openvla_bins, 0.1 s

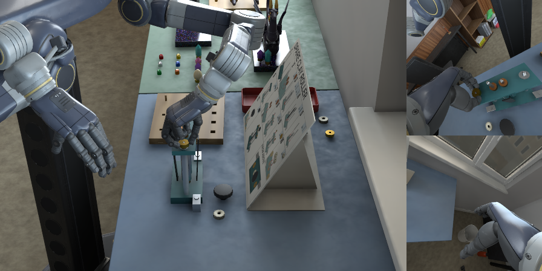R -218 37 1225, 3 83 56, 90 23 -38, 96, tips 15 -12 123, 21 106 124, 4 106 125, -13 107 122, -28 104 102. L -46 12 1617, 3 83 56, 99 -11 10, 18, tips 16 -30 124, 24 -63 125, 7 -64 124, -10 -42 56, -22 -42 51. Base. Camera 1100, -3 -83 -56

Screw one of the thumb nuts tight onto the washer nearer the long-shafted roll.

128 128 128 128 128 128 255 128 128 128 128 128 128 128 128 128 128 128 128 128 128 128 128 129 127 128 160 149 45 129 133 130 128 125 129 128 126 129 129 129 129 128 129 128 128 128 128
